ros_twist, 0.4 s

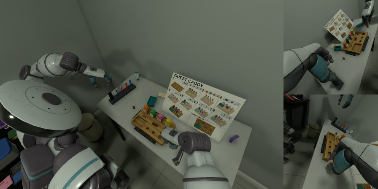R 462 -328 899, 0 -1 -100, 27 96 -1, 2, tips 21 41 153, 24 74 155, 9 54 84. L 482 203 1053, 0 0 -100, -81 58 0, 38, tips 22 -29 153, 33 -87 155, 9 -87 155. Camera 221 -454 1634, 45 50 -74, 63 -76 -13

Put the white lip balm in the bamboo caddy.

right_twist: {linear: {x: 0.151, y: 0.153, z: -0.008}, angular: {x: 0.00, y: 0.00, z: 0.00}}
right_gripper: {position: 0.000}
right_thumb: {thumb_x: 0.000, thumb_y: 0.000, thumb_z: 0.000}
right_index: {index_x: 0.000, index_y: -0.003, index_z: -0.001}
right_middle: {middle_x: 0.000, middle_y: 0.000, middle_z: -0.011}
left_twist: {linear: {x: 0.000, y: 0.000, z: 0.000}, angular: {x: 0.00, y: 0.00, z: 0.00}}
left_gripper: {position: 0.038}
left_thumb: {thumb_x: 0.000, thumb_y: 0.000, thumb_z: 0.000}
left_index: {index_x: 0.000, index_y: 0.000, index_z: 0.000}
left_middle: {middle_x: 0.000, middle_y: 0.000, middle_z: 0.000}
